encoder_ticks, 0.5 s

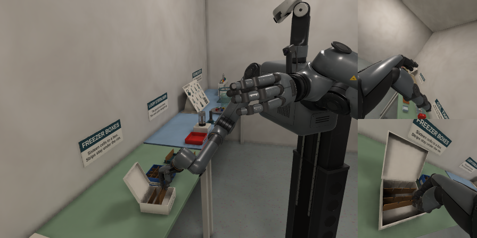R joints 26 18 -49 79 -9 -95 116, 580 -161 88, 13 -2 -99, 41 -91 7, 0, tips 16 39 123, 24 50 124, 6 45 63, -14 43 56. L joints -33 75 64 141 -143 58 -49, 485 351 633, 94 -31 -17, -34 -91 -24, 96, tips 17 13 122, 29 -106 123, 6 -107 125, -18 -107 121. Torso joints 780. Camera 711 796 757, -21 -92 -33, -97 25 -7
2339,2251,1495,2951,1949,965,3365,0,16,39,123,24,50,124,6,45,63,-14,43,56,1671,2903,2774,3655,426,2703,1485,96,17,13,122,29,-106,123,6,-107,125,-18,-107,121,780

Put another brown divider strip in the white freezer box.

2318,2258,1500,2955,1946,1004,3382,0,21,53,118,23,37,119,6,45,63,-14,43,56,1671,2903,2774,3655,427,2703,1485,96,17,13,122,29,-106,123,6,-107,125,-18,-107,121,780
